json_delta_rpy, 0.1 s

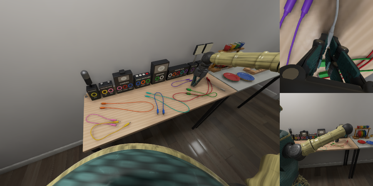R 803 -425 875, -6 6 -100, -72 -69 0, 8. Base. Head 5 46. Camera 131 5 1411, 70 6 -72, 8 -100 0

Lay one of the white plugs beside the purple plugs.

{"arm": {"position": {"x": 0.3, "y": 2.2, "z": -3.4}, "rotation": {"roll": 0.0, "pitch": 0.3, "yaw": -1.3}, "grip": 0.00}}
